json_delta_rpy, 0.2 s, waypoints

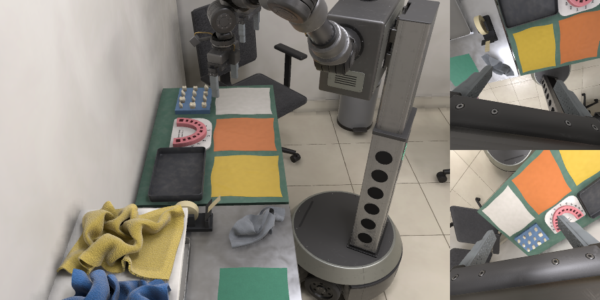R 455 43 401, 0 0 -100, 0 100 0, 110. L 340 448 426, 0 0 -100, 0 -100 0, 110. Base. Camera -231 1444 1096, 39 -67 -63, -88 -47 -5

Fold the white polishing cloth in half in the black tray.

{"right": {"position": {"x": -0.7, "y": 0.8, "z": 0.0}, "rotation": {"roll": -0.1, "pitch": 0.0, "yaw": 0.0}}, "left": {"position": {"x": -0.8, "y": 0.6, "z": 0.0}, "rotation": {"roll": 0.0, "pitch": -0.1, "yaw": 0.0}}, "base": {"forward": 0.0, "left": 0.0, "turn_left": -1.6}}
